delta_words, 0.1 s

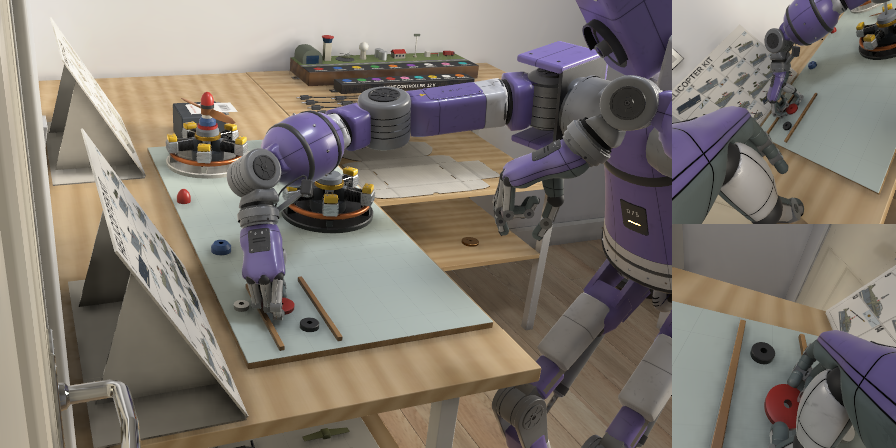R -48 667 1085, 21 98 1, 1 1 -100, 24, tips 16 19 107, 16 73 108, 6 44 74, -10 40 65. L 283 461 997, 0 100 0, 98 0 -20, 18, tips 15 -25 125, 15 -70 126, 6 -44 74, -10 -40 66. Base. Camera 675, 2 43 90, 100 -6 0

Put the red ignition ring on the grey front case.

R up 15 away 4 tipaway 0 close 16t501510497i501491496m500500498r500500497 L right 0 close 1t500500500i500501500m500501499r500500499 B500500500
